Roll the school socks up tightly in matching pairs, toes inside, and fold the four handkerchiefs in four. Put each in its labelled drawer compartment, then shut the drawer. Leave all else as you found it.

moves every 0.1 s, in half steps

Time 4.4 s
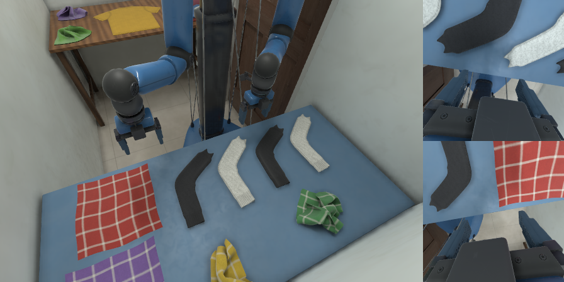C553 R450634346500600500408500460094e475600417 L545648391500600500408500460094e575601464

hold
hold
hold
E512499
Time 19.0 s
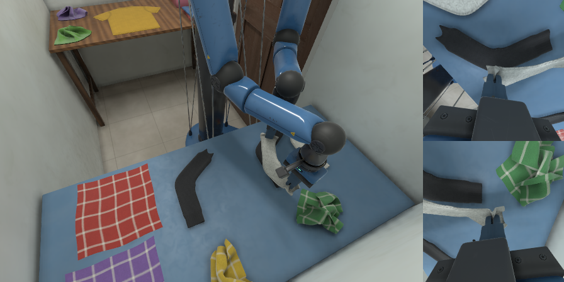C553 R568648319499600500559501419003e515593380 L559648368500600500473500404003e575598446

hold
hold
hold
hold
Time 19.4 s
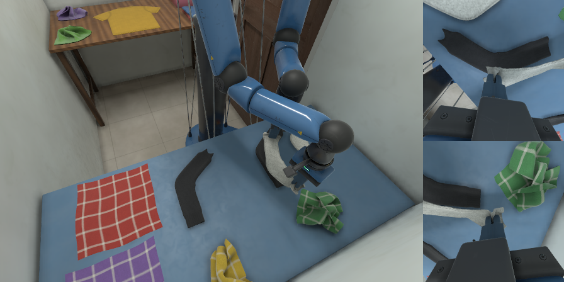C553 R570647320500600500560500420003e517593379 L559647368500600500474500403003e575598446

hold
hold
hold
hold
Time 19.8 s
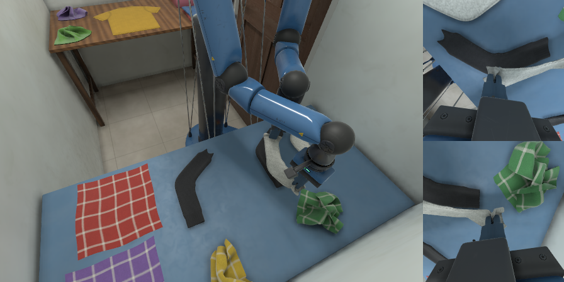C553 R571648320500600500560500420003e517593379 L560648368500600500474500403003e575598446

hold
R502498511 L505498511
R507500520500502500500 L514500522500502500500
R511502533 L522500534500504500500
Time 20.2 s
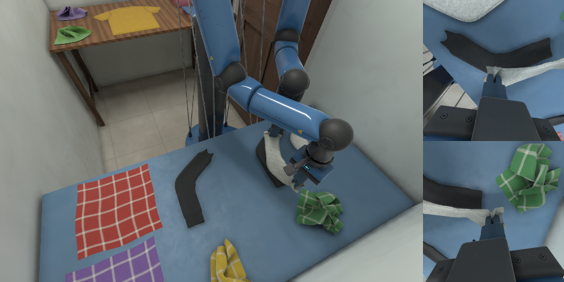C553 R571647322500600500560500420003e516593380 L561648370500600500474500404003e576598448

R514500542500504500500 L528500540500504500500
R517498547500504500500 L531500545500504500500
R518500550500504500500 L534500549500506500500
R522500548501506498500 L535500550500506500500
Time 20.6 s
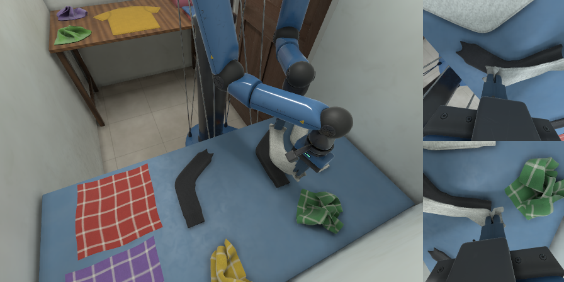C553 R575647332500600499557500418003e515595385 L568648380500600500470499405003e578600459

R523500546501506498500 L536500546501506498500
R523502544502504501500 L537502541501506498500
R523502539502504501500 L535502540500506500500
R526500539500506500500 L536502539500506500500
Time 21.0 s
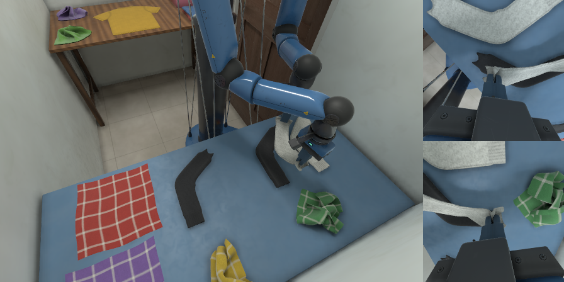C553 R580648342500600500554500416003e516596389 L576648390500600500465499406003e579601469

R527500537 L536500536501506498500
R527500534501504498500 L535500533501506498500
R528502530501506498500 L536502531500506500500
R530502527500506500500 L536502529500506500500
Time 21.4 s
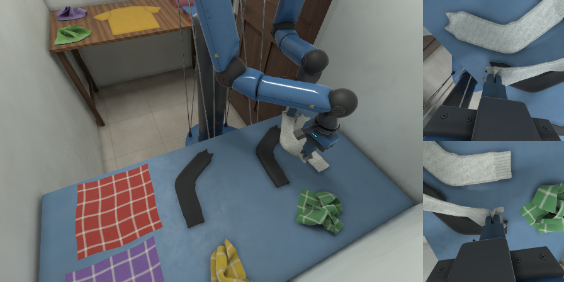C553 R586648350500600500550500414003e518595390 L585648397500600500461500408003e579600476

R531502525500504500500 L537502524501506498500
R532502524500504500500 L538502523501506498500
R532502521501506498500 L539502521500506500500
R533504516501506498500 L539504518500506500500
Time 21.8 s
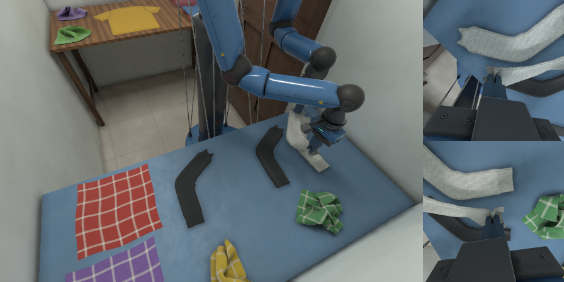C553 R594648355500600500547500412003e522594391 L593649402500600500456500410003e577600480

R534508515500504500500 L538508515
R538516513500504500500 L537516514501504498500
R536526511 L536526511501506498500
R534532508500502500500 L534532508500506500500
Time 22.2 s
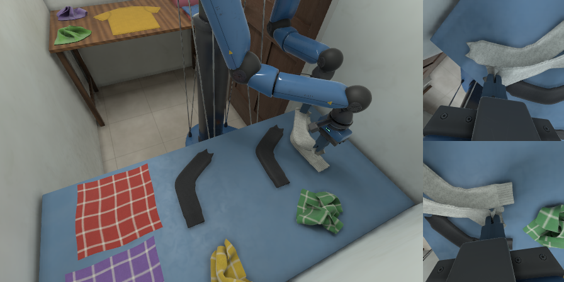C553 R601652357500600500545500411003e529591390 L601652405500600500454500411003e575600480

R531532505500504500500 L531534505498504499500
R524526505 L524526505
R516518502 L516518502500502500500
R509508501 L507510500
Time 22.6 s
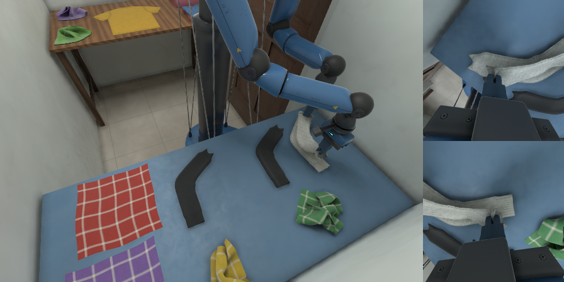C553 R607658358499600500543500410003e534588389 L607658406500600500451500413003e575600479

hold
hold
hold
R500506500 L500504500
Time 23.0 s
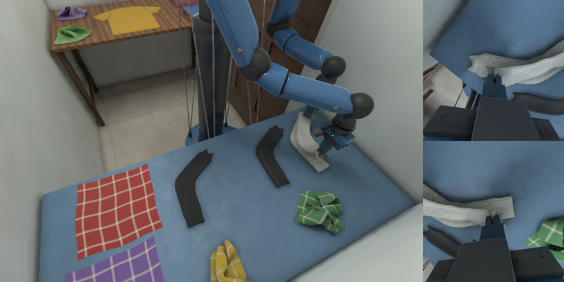C553 R608659358500600500543500410003e535588389 L607659406500600500451500413003e575600479

R500512500500502500500 L500510500500502500500
R500518500 L502518501
R500522500 L502522501
R502526501 L500526500
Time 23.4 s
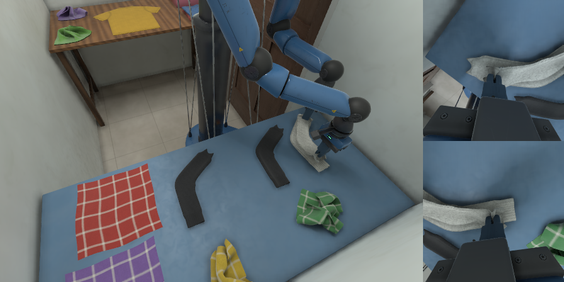C553 R608663358500600500542500409003e536587388 L608664406500600500450500413003e575600479

R502528501 L501528498
R502528501 L501526498
R502524501 L500522500
R500518503 L500518500
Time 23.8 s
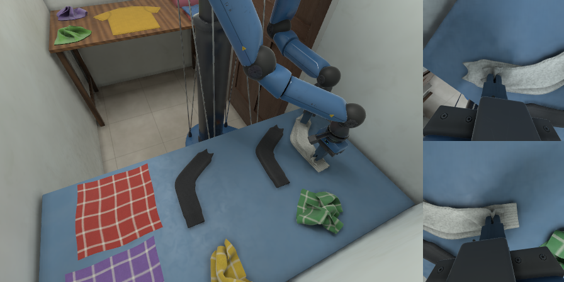C553 R608669359500600500542500409003e538586387 L608669406500600500450500413003e575600478

R500512500 L502514501
R500506500
R500502500501502498500
hold
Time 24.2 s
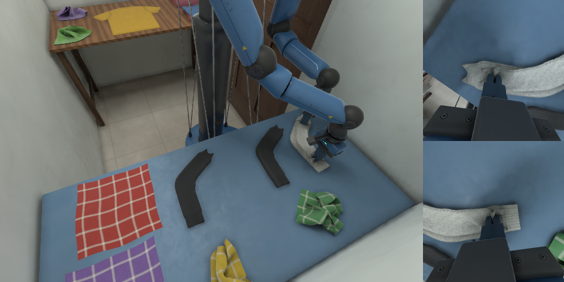C553 R608671359500600500542500409003e538586387 L608670406500600500450500413003e575600478

R500500500500500500500
hold
hold
R501498498500500500510 L499500502501500498510
R501498496500500500512 L500500503501500498512
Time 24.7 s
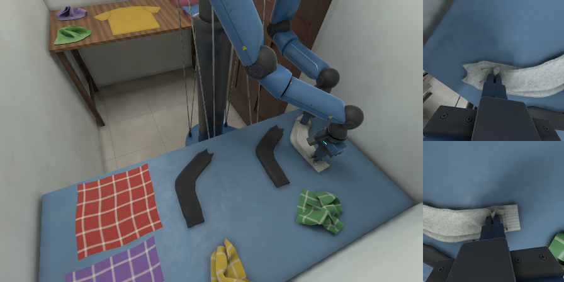C553 R608671359500600500542500409003e538585387 L608670406500600500450500413003e575600478

R502500494 L504500505
R503500492500500500522 L506500509500500500524
R504498491 L506500509
R504498491500500500510 L506500509500502500511
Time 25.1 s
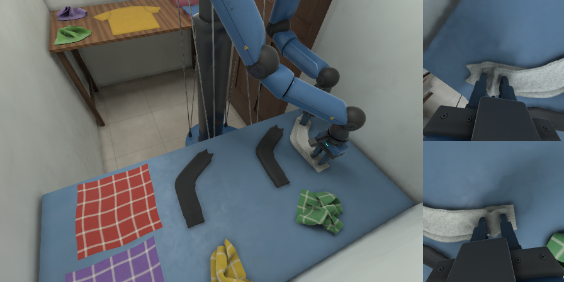C553 R609671357500600500542500409027e540584386 L609671408500600500450501413027e575600479

R504500491 L504500508
R506500492500500500505 L504500508500500500505
R505498494 L502500507
R502498494 L502500504
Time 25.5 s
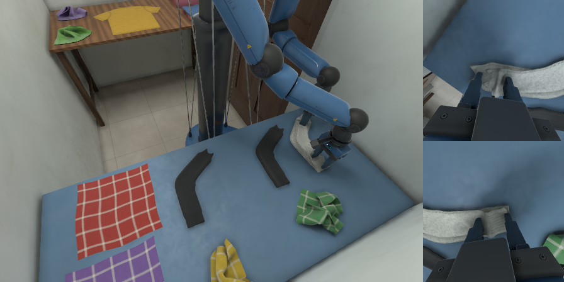C553 R610671355500600500542500409042e542583385 L610671410500600500450500414042e574600480

hold
hold
hold
L500490500500500500503
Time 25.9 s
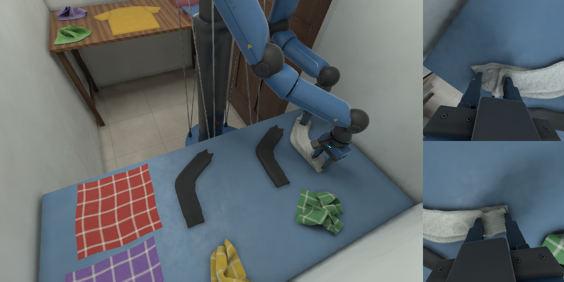C553 R610671355500600500542500409042e542582384 L610671410500600500450500414042e574600480

L500480500500500500507
L499470502
L499462502500502500512
R500500503 L497460500500510500500
